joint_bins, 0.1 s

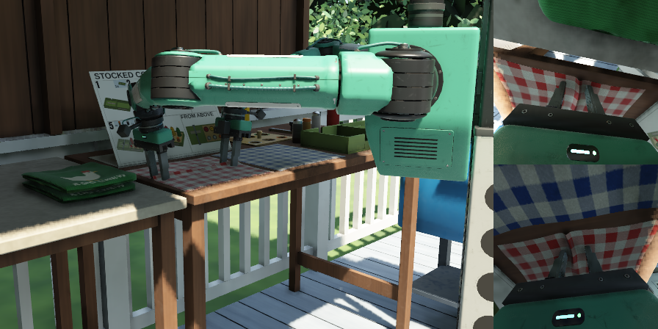R joints 98 43 -108 106 -88 67 -3, 582 -173 814, 7 15 -99, -90 44 0, 36. L joints 91 17 -101 70 -76 76 -64, 688 40 815, -7 -15 -99, 91 -41 0, 39. Torso joints 514. Base. Camera -21 1263 1142, 35 -91 -21, -93 -36 0

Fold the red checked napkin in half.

128 128 128 128 128 128 128 77 128 127 128 127 129 129 127 76 128 128 128 128
